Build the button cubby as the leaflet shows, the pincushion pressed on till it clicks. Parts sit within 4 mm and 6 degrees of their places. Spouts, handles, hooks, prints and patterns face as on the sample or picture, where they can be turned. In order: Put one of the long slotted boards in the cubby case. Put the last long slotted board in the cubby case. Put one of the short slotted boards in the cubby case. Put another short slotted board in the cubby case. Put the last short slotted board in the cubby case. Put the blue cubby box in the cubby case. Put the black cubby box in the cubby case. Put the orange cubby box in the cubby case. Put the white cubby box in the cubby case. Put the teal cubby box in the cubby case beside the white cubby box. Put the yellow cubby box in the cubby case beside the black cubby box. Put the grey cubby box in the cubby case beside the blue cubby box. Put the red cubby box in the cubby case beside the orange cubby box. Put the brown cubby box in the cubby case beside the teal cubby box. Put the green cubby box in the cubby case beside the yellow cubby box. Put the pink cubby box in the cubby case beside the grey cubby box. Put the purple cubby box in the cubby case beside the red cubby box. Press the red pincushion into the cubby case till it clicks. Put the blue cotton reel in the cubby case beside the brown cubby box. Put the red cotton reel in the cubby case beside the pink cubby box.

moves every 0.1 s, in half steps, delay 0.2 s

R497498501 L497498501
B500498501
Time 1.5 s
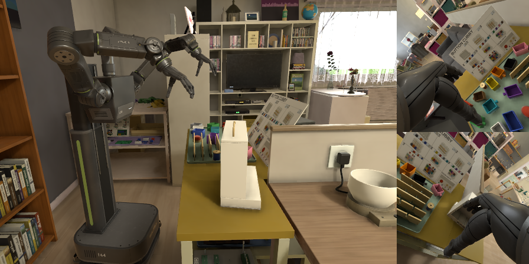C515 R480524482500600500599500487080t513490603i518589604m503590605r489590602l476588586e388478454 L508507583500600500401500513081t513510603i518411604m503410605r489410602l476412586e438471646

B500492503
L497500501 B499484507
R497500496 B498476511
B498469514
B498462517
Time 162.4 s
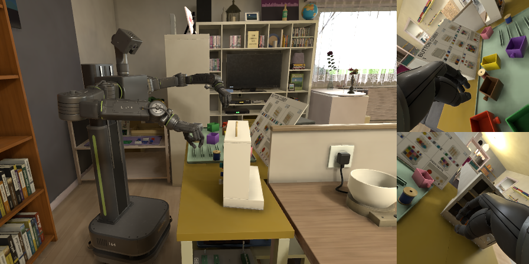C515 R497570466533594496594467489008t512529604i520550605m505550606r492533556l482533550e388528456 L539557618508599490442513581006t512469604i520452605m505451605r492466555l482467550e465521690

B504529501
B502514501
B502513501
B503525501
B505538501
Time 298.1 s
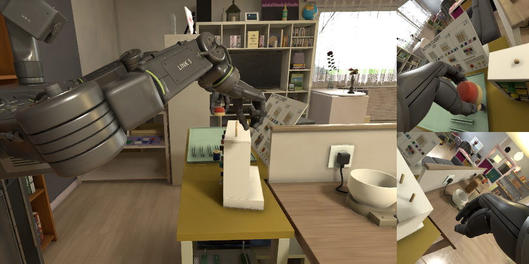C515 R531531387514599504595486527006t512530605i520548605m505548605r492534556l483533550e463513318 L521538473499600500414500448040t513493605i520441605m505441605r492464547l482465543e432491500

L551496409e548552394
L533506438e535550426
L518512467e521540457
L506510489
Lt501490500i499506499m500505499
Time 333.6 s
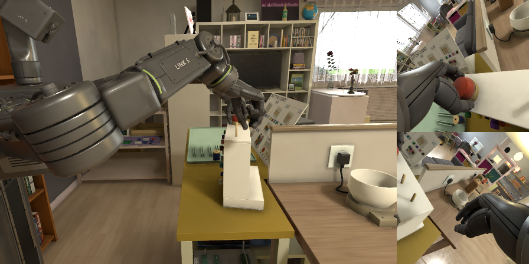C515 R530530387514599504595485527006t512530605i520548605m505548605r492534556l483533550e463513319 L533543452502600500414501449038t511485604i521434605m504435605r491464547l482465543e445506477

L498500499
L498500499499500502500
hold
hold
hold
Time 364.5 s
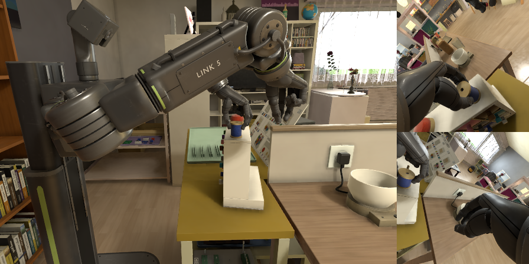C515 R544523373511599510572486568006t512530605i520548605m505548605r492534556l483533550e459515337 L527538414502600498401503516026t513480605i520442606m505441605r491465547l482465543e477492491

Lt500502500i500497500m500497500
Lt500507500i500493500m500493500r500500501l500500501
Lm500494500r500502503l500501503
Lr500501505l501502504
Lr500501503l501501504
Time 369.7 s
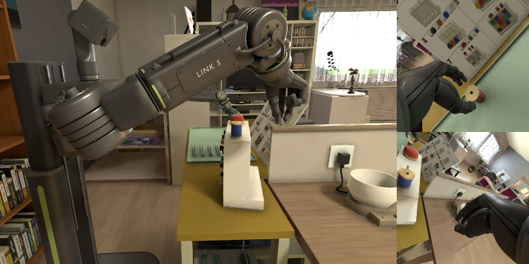C515 R544523373511599509572486568006t512530605i520548605m505548605r492534556l483533550e459515336 L551583585500600499401500516043t512488605i520433606m505433605r492466556l482467550e463531557

hold
hold
hold
L496496495
L495496493
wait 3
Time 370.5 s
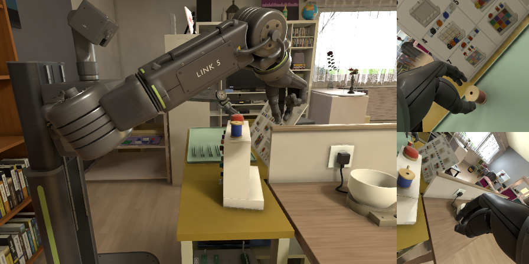C515 R544523373511599510572486568006t512530605i520548605m505548605r492534556l483533550e459515336 L551583585500600500401500516043t512488605i520433606m505433605r492466556l482467550e463531557

L498508499
L498516499
L498528499
L498534499
L498534499
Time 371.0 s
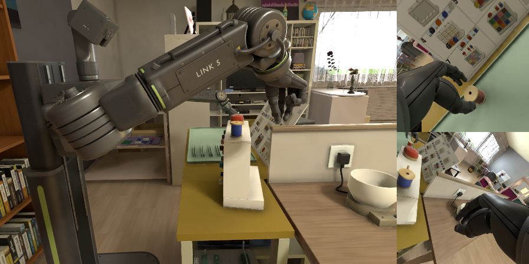C515 R544523373511599509572486568006t512530605i520548605m505548605r492534556l483533550e459515336 L551585585500600500401500516043t512488605i520433606m505433605r492466556l482467550e463531557

L496526498
L496514498
hold
hold
Lt500497500i499503500m500503500
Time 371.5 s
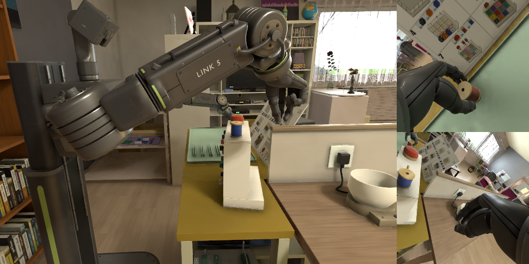C515 R544523373511599509572486568006t512530605i520548605m505548605r492534556l483533550e459515336 L551591585500600500401500516043t512488605i520433606m505433605r492466556l482467550e467536552

Lt500495500i499505500m500505500
Lt500495500i500505500m500505500
Lt500495500i500506500m500505500
Lt500496500i500506500m500505500
Lt500496500i500506500m500505500
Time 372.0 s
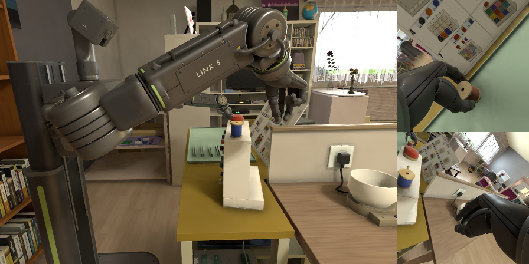C515 R544523373511599509572486568006t512530605i520548605m505548605r492534556l483533550e459515336 L551591585500600500401500516035t513485605i520437606m505437605r492466556l482467550e467536552

Lt500496500i500506500m500505500
Lt500501500i500501500m500505500
Lt500499500i500502500m500501500
Lt501492499i499504499m500502499r500500499l500500499
Lt501485497i499508498m500504498r500500497l500500498
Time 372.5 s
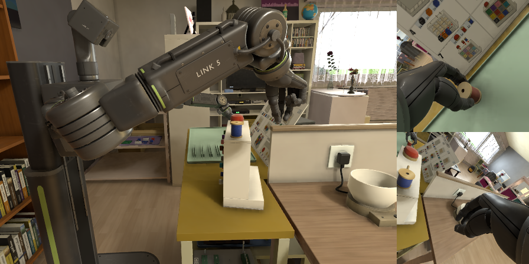C515 R544523373511599510572486568006t512530605i520548605m505548605r492534556l483533550e459515336 L551591585500600500401500516027t512483605i520443606m505444606r492466556l482467550e467536552

Lt501482495i499509497m500506497
Lm499507497l500500498
Li499510497m499508497r500500498l501500498
Lr500500498
L495488497r500500498l501500498
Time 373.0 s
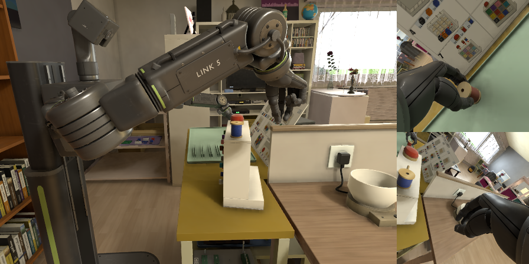C515 R544523373511599509572486568006t512530605i520548605m505548605r492534556l483533550e459515336 L551591585500600500401500516023t512480604i520445605m505444605r492466553l482467548e467536552

L496474495
L498450483r500500498l500500498
L499432468
L504418441
L508412418r500499498l500499498
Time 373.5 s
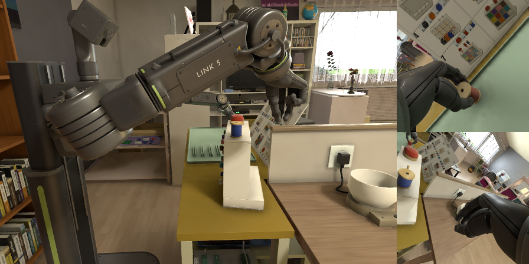C515 R544523373511599510572486568006t512530605i520548605m505548605r492534556l483533550e459515336 L551588584500600500401500516023t512480604i521445605m505444605r492466551l483467546e464533555

L513410400501500498500e483438516
L512410393
L513410391500500500500
L513410391t502484496r500499499l500499499
L511412390
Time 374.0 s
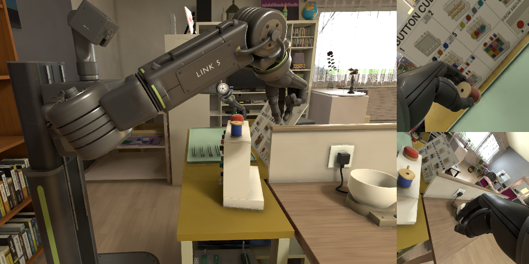C515 R544523373511599510572486568006t512530605i520548605m505548605r492534556l483533550e459515336 L554569567501600501401500516023t512480604i521445605m505444605r492466548l482466543e457520562

L508416388
L503422384e521452470
L500428382
L495434379
L494436376
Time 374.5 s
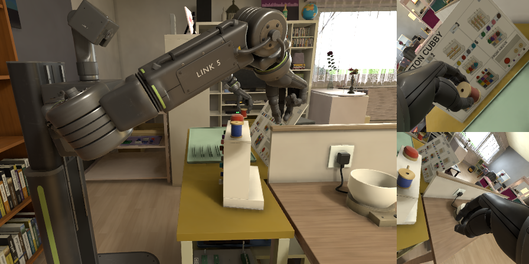C515 R544523373511599509572486568006t512530605i520548605m505548605r492534556l483533550e459515336 L556550542500600501401500515023t513480604i521445605m505444605r492465547l482465542e459510559

L492436375e525456454
L492438375e526456448
L488444375e525456445
L482452372e524462443
L476462371e522464442
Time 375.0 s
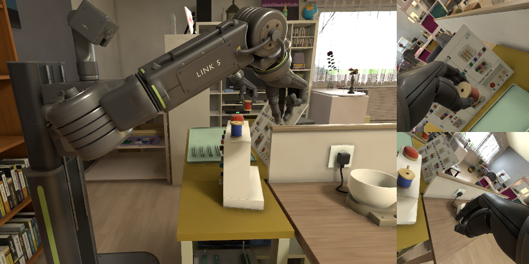C515 R544523373511599509572486568006t512530605i520548605m505548605r492534556l483533550e459515336 L555536515500600501401500515023t513480604i521445605m505444605r492465547l482465542e464500550

L471468368e521468439
L468472369e521468436
L466474368e522470430
L464478369e521472427
L461486370e518476424
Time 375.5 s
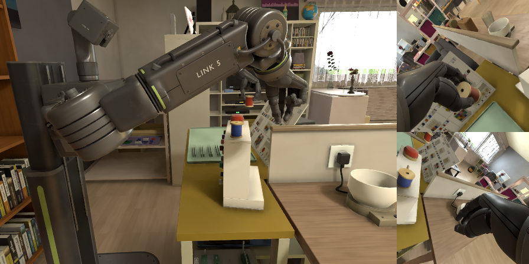C515 R544523373511599510572486568006t512530605i520548605m505548605r492534556l483533550e459515336 L550527483500600501401500515023t513480604i521445605m505444605r492465547l482465542e469490534

L455496372e517480423
L452504374e514484423
L447510374e511486420
L446514376e509488416
L447514379
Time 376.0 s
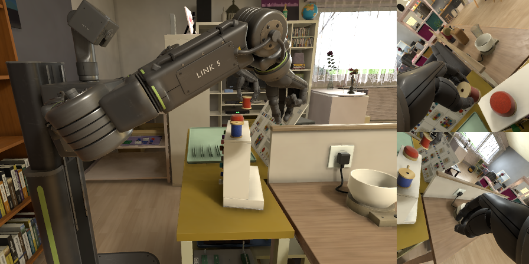C515 R544523373511599510572486568006t512530605i520548605m505548605r492534556l483533550e459515336 L542525457500600501401500515023t513480604i521445605m505444605r492465547l482465542e472485521

L450514387
L460510410
L471506439
L482502470
hold
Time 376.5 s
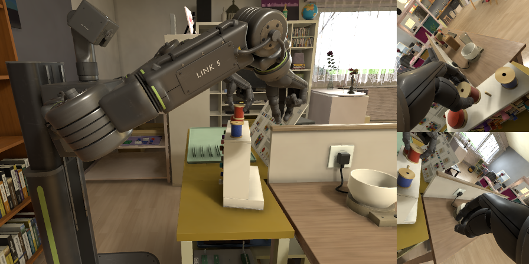C515 R544523373511599510572486568006t512530605i520548605m505548605r492534556l483533550e459515337 L531528430500600501401500516023t513480604i521445605m505444605r492465547l482465542e473484502

L496500500
Lt500484496i497509497m501508497r499499500
hold
hold
hold
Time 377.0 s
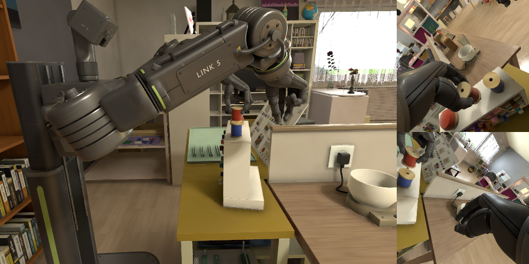C515 R544523373511599510572486568006t512530605i520548605m505548605r492534556l483533550e459515337 L529529426500600501401500516023t513480604i521445605m505444605r492465547l482465542e473484499

L497498505
L498498508
hold
hold
hold
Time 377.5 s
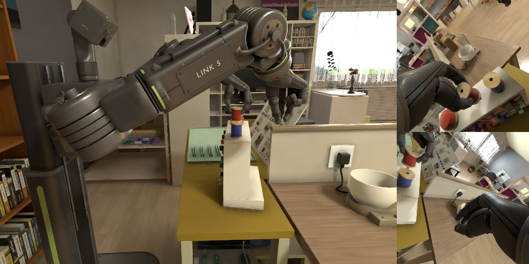C515 R544523373511599510572486568006t512530605i520548605m505548605r492534556l483533550e459515337 L529529427500600500401500516023t511480604i519446605m506444605r491464547l482465542e473484500

hold
L497502501498500499500t503484496i499508498
L498506499497500501500
L499510497
L498510499497500501500
L497512501
L496512503
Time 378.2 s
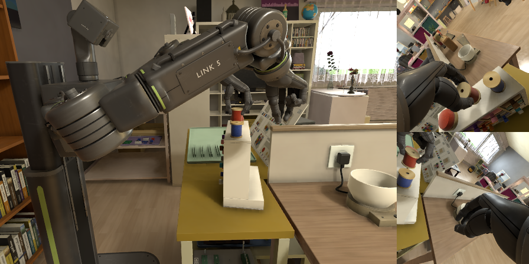C515 R544523373511599510572486568006t512530605i520548605m505548605r492534556l483533550e459515337 L529530427500600500401500516023t513480604i519445605m506444605r491464547l482465542e473484500

L498512504e502502496
L499512502
L497512501
L497514501
L496514503
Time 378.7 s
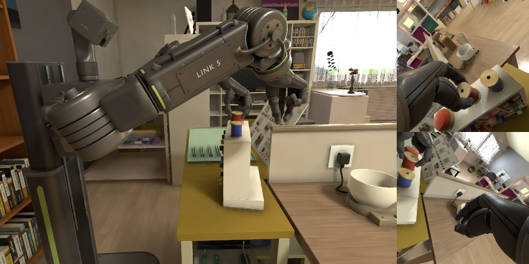C515 R544523373511599510572486568006t512530605i520548605m505548605r492534556l483533550e459515337 L529533426500600499401500516023t513480604i519445605m506444605r491464547l482465542e474485500

L498514504
L496512503
L496512503
L497510501
L499510502
